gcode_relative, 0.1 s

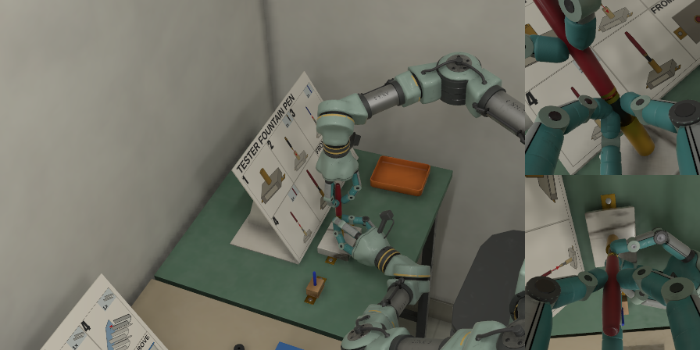R 571 -193 976, 0 0 -100, -84 54 0, 9, tips 0 -14 146, 11 7 145, -10 6 146. L 568 -186 903, 92 -38 0, -38 -92 0, 4, tips 0 17 145, 5 -5 144, -4 -4 142. Base. Camera 15 921 2166, 42 -62 -66, -86 -49 -9

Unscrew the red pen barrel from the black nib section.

T1 G91 G1 X0.2 Y-0.3 Z-0.3 A0.1 B-0.1 C12.0 S0.0
T1 M100 (index) 0.9 0.0 1.0
T1 M100 (middle) -0.9 0.8 0.9
T2 G91 G1 X0.0 Y0.0 Z0.0 A0.0 B0.0 C0.0 S26.4
